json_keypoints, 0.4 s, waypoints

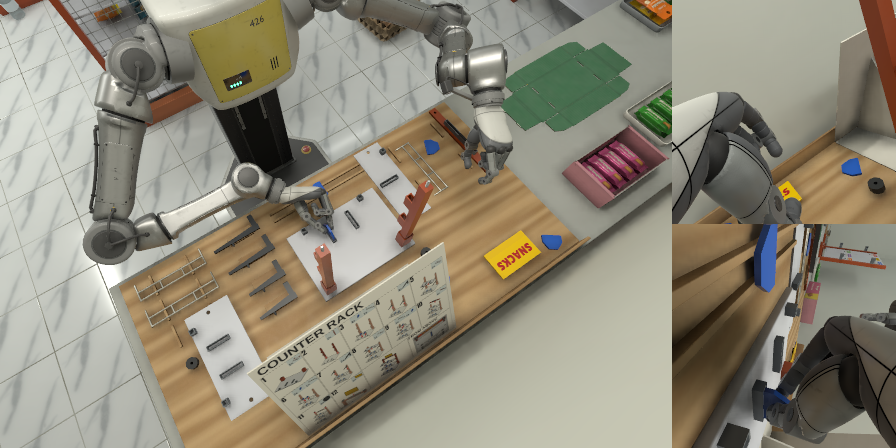R 520 -35 832, 87 4 -49, -2 100 5, 0, tips 17 39 134, 18 58 136, 7 49 68, -11 47 60. L 650 287 980, 31 -33 -89, -88 26 -40, 29, tips 15 -19 122, 17 -82 124, 7 -47 80, -11 -43 71. Base. Camera 839 -190 1701, -33 19 -92, 54 84 -2
{"right": {"points": [415.9, -39.6, 891.5, 520.4, -44.6, 831.9, 520.0, -24.6, 832.8], "thumb": [16.7, 39.3, 133.7], "index": [17.8, 57.9, 135.8], "middle": [6.6, 48.8, 67.8], "ring": [-10.8, 46.7, 60.4]}, "left": {"points": [612.7, 326.9, 1086.9, 628.2, 293.5, 970.1, 671.3, 281.0, 989.6], "thumb": [14.5, -19.3, 122.4], "index": [16.7, -81.7, 123.5], "middle": [6.7, -47.2, 80.0], "ring": [-10.7, -43.3, 71.1]}, "base": [0.0, 0.0, 0.000]}

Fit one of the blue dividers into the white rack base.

{"right": {"points": [416.3, -39.7, 891.2, 520.9, -49.1, 831.4, 520.3, -20.5, 832.7], "thumb": [15.6, 30.8, 133.7], "index": [17.0, 69.3, 135.1], "middle": [6.6, 49.8, 70.8], "ring": [-10.8, 44.7, 64.4]}, "left": {"points": [612.7, 326.8, 1087.1, 628.2, 293.4, 970.3, 671.3, 280.9, 989.8], "thumb": [14.3, -19.3, 122.4], "index": [16.7, -81.1, 123.5], "middle": [6.7, -47.2, 80.1], "ring": [-10.7, -43.2, 70.9]}, "base": [0.1, 0.1, 0.000]}
